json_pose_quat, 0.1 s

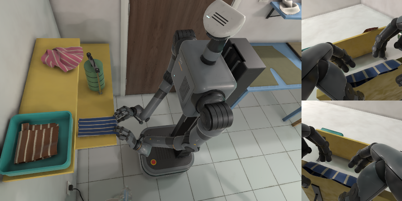R 428 -49 -9, 89 46 0, -1 1 100, 57, tips 17 9 124, 27 82 125, 6 81 125, -13 40 67. L 435 36 -8, 90 -43 0, 0 0 -100, 55, tips 17 -10 124, 27 -82 125, 6 -82 125, -13 -40 67. Base. Camera 456 503 1026, -21 -53 -82, -97 18 14
{"right": {"position": [0.428, -0.049, -0.009], "rotation": [0.370, 0.364, 0.605, 0.604], "gripper": 0.057, "thumb": [0.017, 0.009, 0.124], "index": [0.027, 0.082, 0.125], "middle": [0.006, 0.081, 0.125], "ring": [-0.013, 0.040, 0.067]}, "left": {"position": [0.435, 0.036, -0.008], "rotation": [0.375, -0.376, 0.599, -0.599], "gripper": 0.055, "thumb": [0.017, -0.010, 0.124], "index": [0.027, -0.082, 0.125], "middle": [0.006, -0.082, 0.125], "ring": [-0.013, -0.040, 0.067]}, "base": [0.000, 0.000, 0.000]}

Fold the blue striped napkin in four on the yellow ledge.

{"right": {"position": [0.428, -0.049, -0.007], "gripper": 0.051, "thumb": [0.017, 0.014, 0.124], "index": [0.027, 0.081, 0.125], "middle": [0.006, 0.078, 0.125], "ring": [-0.013, 0.040, 0.066]}, "left": {"position": [0.435, 0.036, -0.006], "gripper": 0.049, "thumb": [0.017, -0.015, 0.123], "index": [0.027, -0.080, 0.124], "middle": [0.006, -0.078, 0.124], "ring": [-0.013, -0.040, 0.066]}}
